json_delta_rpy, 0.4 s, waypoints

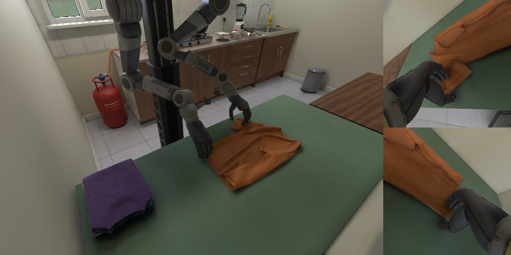R 412 -100 815, 3 0 -100, 100 0 3, 47, tips 15 16 124, 21 78 125, 4 77 125, -12 78 122, -28 80 109. L 341 183 815, 3 1 -100, -94 -34 -3, 47, tips 15 -16 124, 21 -78 125, 4 -78 125, -13 -78 122, -28 -80 110. Base. Camera 838 -433 1354, -66 43 -61, 56 83 -2

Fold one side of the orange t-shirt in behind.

{"right": {"position": {"x": 0.1, "y": 0.3, "z": -3.2}, "grip": 0.32, "thumb": {"thumb_x": 1.1, "thumb_y": 14.1, "thumb_z": -2.0}, "index": {"index_x": 0.0, "index_y": -6.0, "index_z": -0.5}, "middle": {"middle_x": 0.1, "middle_y": -4.0, "middle_z": -1.0}, "ring": {"ring_x": 0.0, "ring_y": -6.0, "ring_z": 0.0}, "little": {"little_x": 0.0, "little_y": -6.0, "little_z": 0.0}}, "left": {"position": {"x": 0.4, "y": -0.1, "z": -2.6}, "rotation": {"roll": 0.1, "pitch": -0.1, "yaw": -0.1}, "grip": 0.31, "thumb": {"thumb_x": 0.4, "thumb_y": -15.8, "thumb_z": -1.6}, "index": {"index_x": 0.0, "index_y": 7.5, "index_z": -0.5}, "middle": {"middle_x": 0.0, "middle_y": 4.1, "middle_z": -0.1}, "ring": {"ring_x": 0.0, "ring_y": 6.0, "ring_z": 0.0}, "little": {"little_x": 0.0, "little_y": 6.0, "little_z": 0.0}}, "base": {"forward": -0.1, "left": 0.0, "turn_left": 0.0}}
